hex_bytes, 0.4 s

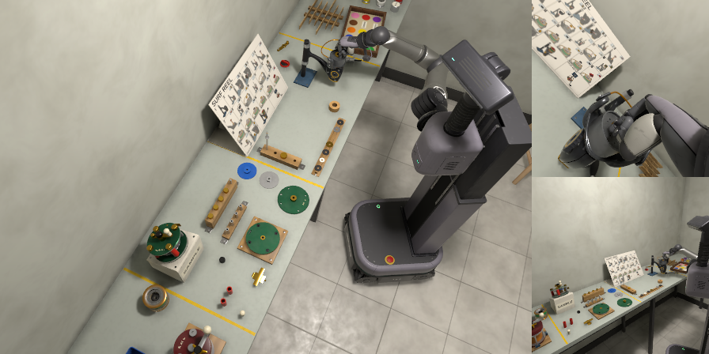R 311 1307 1337, -22 97 10, -88 -24 42, 0, tips 18 37 67, 15 35 103, 5 36 63, -8 34 56. Base. Camera 1515, 0 87 50, 100 0 0

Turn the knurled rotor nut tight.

6F485C822800800800FFF8008008007FD813807800800800800800800802803803
